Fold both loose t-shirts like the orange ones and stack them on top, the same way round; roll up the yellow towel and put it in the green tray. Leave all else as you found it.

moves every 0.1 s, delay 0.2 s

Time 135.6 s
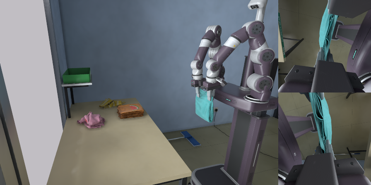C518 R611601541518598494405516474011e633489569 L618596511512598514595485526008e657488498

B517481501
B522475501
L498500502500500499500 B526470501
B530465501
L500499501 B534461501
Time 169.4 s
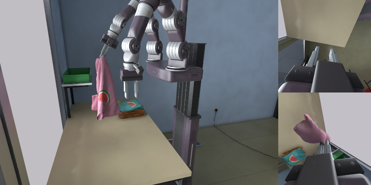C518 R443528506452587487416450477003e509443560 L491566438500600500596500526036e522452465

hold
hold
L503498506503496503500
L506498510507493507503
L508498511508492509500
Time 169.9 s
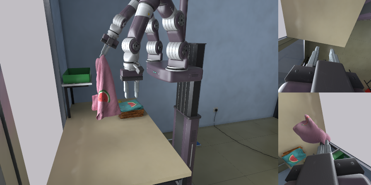C518 R443527506452587487416450477003e509443560 L491566438499600501596501527036e522452465

L508497510508491509503
L508497510509491508500
L507497511509491508500
L507497511508491508500
L507497510508491508504
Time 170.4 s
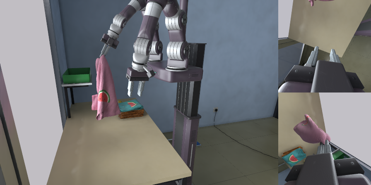C518 R443527505452587487416450477003e509443560 L495565443483597515590509543041e528451463

L508497511508491508500
L508497511508492509500
L508497510508492509500
L507497510509491508503
L507496510509491508500
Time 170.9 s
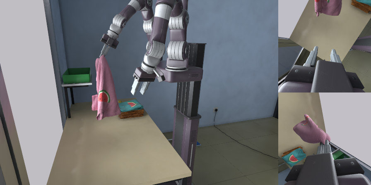C518 R443527505452587487416450477003e509443560 L498564448464590525579515559045e535451462

L507496510508492508500
L507496510508492508500
Re500500500 L506497510508492508500e512508499
L504498507505495505500e509506501
L502498503502498502503e503501501
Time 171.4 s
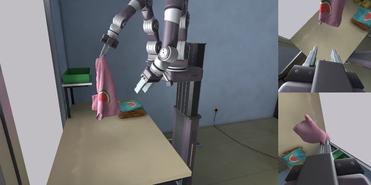C518 R443527505452587487416450477003e509443560 L502563453445577532564515575048e543454459

hold
hold
hold
hold
hold
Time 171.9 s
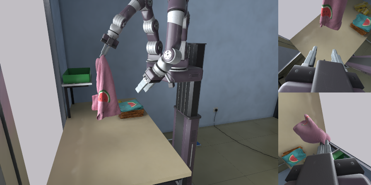C518 R443527505452587487416450477003e509443560 L502563453443576532563515576051e544455459

hold
L501499502
L501499503
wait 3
B499504500
B497515500
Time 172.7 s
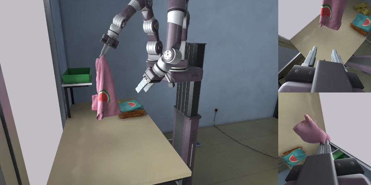C518 R443527505452587487416450477003e509443560 L502563454443576532563515576051e544455459

B495529500
L504500496500500500500 B493540500
B491547500
B491548500
B492543500
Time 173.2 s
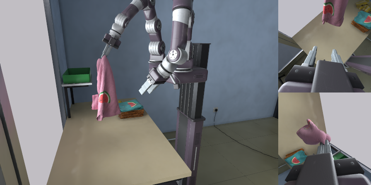C518 R449527494452587487416450478003e514443550 L508562442443576532563515576051e549455449

B494532500
B497517500
hold
hold
hold
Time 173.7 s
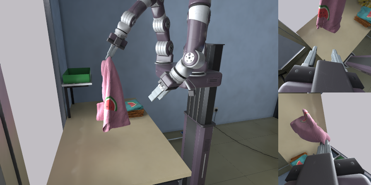C518 R457527476452587487416450477003e523443533 L517563425443576532563515576051e557454433

L501500497
hold
hold
hold
hold
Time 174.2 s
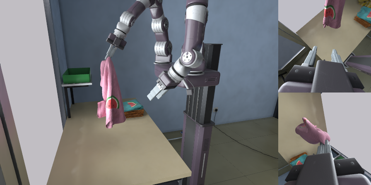C518 R457527478452587487416450477003e523443532 L516563426443576532563515576051e557455432

R500499504
hold
hold
R509500503497505497500 L503505496496504498497
R516501506494510495500e503498504 L505509494491508496500e498504506
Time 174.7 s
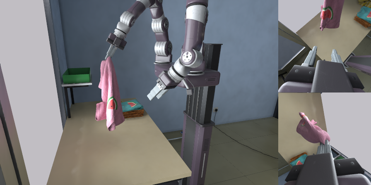C518 R456527478452587487416450477003e523443532 L515562426443576532563515576051e557455432

R519501508493512494500e504498504 L505511494489509495500e498506511
R519502510493512493500e504498504 L505511496489509495496e498507511
R519503510493511493500e503499504 L505512496489509495500e498507509
R519503508493511493500e503499504 L505512495490509495500e498508509
R519503507492512493500e507496509 L505513495490510494500e498508509
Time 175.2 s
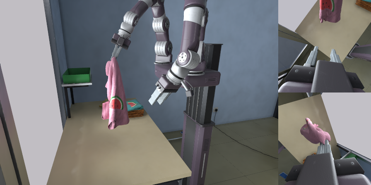C518 R465529481458590486410457498003e525441535 L518568423453584527574521563044e556457435

R519504507492512493500e504498506 L505514496489510494496e498508510
R519504507493512492500e506497507 L504514498489509495500e498509511
R519504508494512493500e506498508 L504513499490508495500e498508509
R518505508495511494500 L505514500492507494500
R518505508497511494500 L506515501493505492500
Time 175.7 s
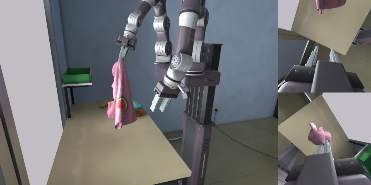C518 R475531483466592482407470524003e529439539 L520576420466592517586524544040e555462440

R518506507498511494500 L506516501494503491500
R517506507498511494500 L506517502495503491497
R517507507499511494500 L508518503496504492500
R518508507499511494500 L509517503496504492500
R518509507498511494500 L510518503495503491500
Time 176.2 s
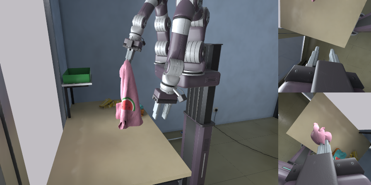C518 R484534487472594483412481544003e532438542 L523586420481598509593515534037e550465438

R518509507498511494500 L511519503495503491500e482510489
R518509506498511494500 L512519503495503492500
R517508506498510495500 L511518503495503492500
R510505504499506497500 L506511503
R503502502500502498500 L502504502
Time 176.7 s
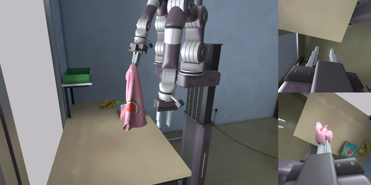C518 R494540489478597485422492562003e534438542 L529596421497600502596502528037e541470433

hold
hold
hold
R501499502
hold
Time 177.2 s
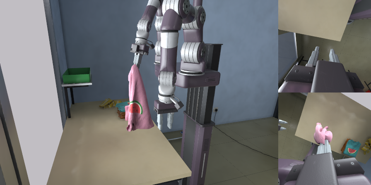C518 R495541490480597486424494564003e534438542 L530598422500600500596500527037e535472429

hold
hold
hold
hold
hold
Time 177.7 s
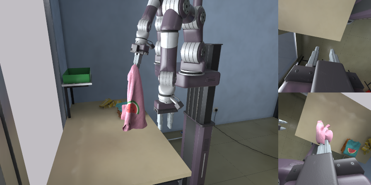C518 R495541490480597486424494564003e534438542 L530598421500600500596500527037e536472429

hold
hold
hold
hold
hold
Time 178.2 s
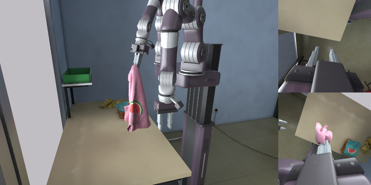C518 R495541490480597486424494564003e534438542 L530598422500600500596500527037e536472429

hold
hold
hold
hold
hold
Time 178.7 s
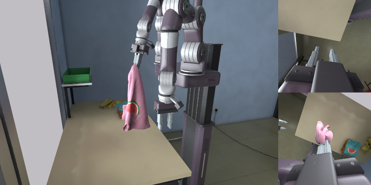C518 R495541490480597486424494564003e534438542 L530598422500600500596500527037e536472429

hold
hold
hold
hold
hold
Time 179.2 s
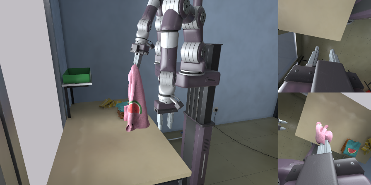C518 R495541490480597486424494564003e534438542 L530598422500600500596500527037e536472429

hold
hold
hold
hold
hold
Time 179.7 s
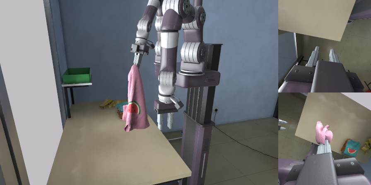C518 R495541490480597486424494564003e534438542 L530598422500600500596500527037e536472429

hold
R496507500499500500500
R492516498498500501500
R489520496498500502500
R488520495498500502500
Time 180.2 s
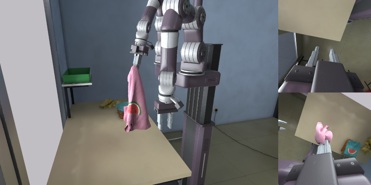C518 R494543490480597485424494564003e533439541 L530598422500600500596500527037e536472429

R487520495498500502500
R486520495498500502500
R485521495497500502500
R484522495497500502500
R482522494497500503500
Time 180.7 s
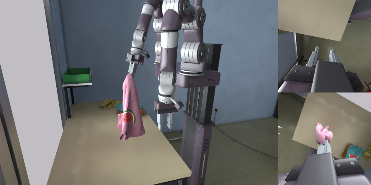C518 R486556486477596482424493564003e523445530 L530598421500600500596500527037e536472429

R480522493497500504500
R478523492497500504500
R476524492497500503500
R474525492497500503500
R473525491497500504500
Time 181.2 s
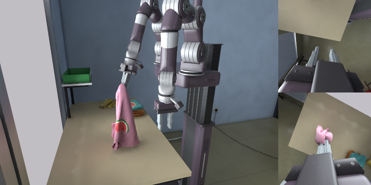C518 R476568482473594479424492564003e516453523 L530598421500600500596500527037e536472429

R472524491497501504500
R472524491497501504500
R473523491497500504500
R474522491497500504500
R474521492497500504500
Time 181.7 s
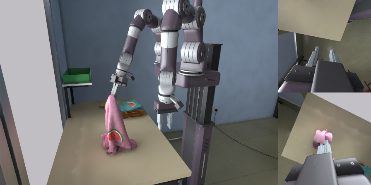C518 R461583477467591475424490565003e507470519 L530598421500600500596500527037e536472429

R475521492497499504500
R475520492497498504500
R475520492498498504500
R475519491498499505500
R476519491497499505500
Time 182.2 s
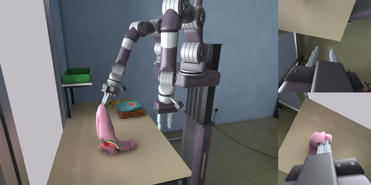C518 R447595473463588471423488563003e500487517 L530598422500600500596500527037e536472429

R476518492497498505500
R476518492497498504500
R476518492498499504500
R476517492498499505500
R476517492498498505500
